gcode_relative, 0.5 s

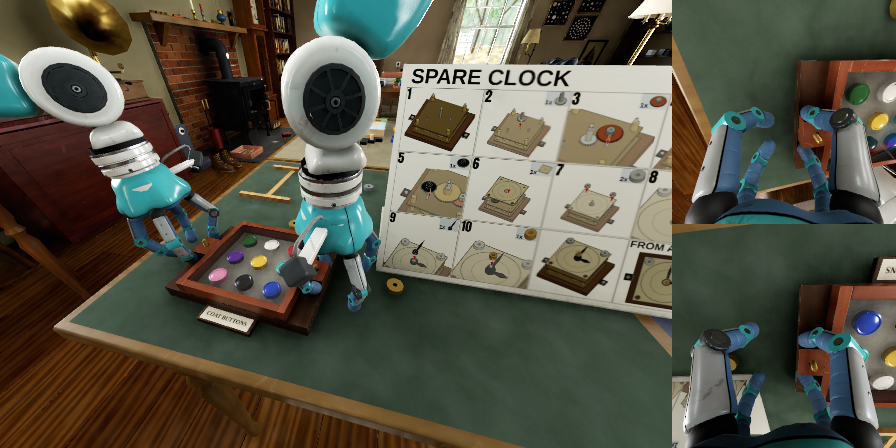R 356 -50 34, -1 -4 -100, 95 31 -2, 60, tips 0 -44 123, 30 0 121, 0 30 121, -42 0 123. L 465 167 30, -6 -17 -98, 32 -94 14, 42, tips 0 33 123, 23 0 121, 0 -23 121, -32 0 123. Base. Head -10 37. Camera 162 -15 272, 79 -14 -60, -17 -98 0

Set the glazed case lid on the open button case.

T1 G91 G1 X-1.1 Y-1.9 Z-1.2 A0.0 B0.0 C0.0 S59.6
T1 M100 (index) 13.1 0.0 4.7
T1 M100 (middle) 0.0 13.3 5.2
T2 G91 G1 X1.6 Y3.5 Z-0.9 A0.0 B0.0 C0.0 S75.6
T2 M100 (thumb) 0.0 11.2 0.2
T2 M100 (index) 17.9 0.0 1.0
T2 M100 (middle) 0.0 -17.6 1.0
T2 M100 (ring) -11.7 0.0 0.1
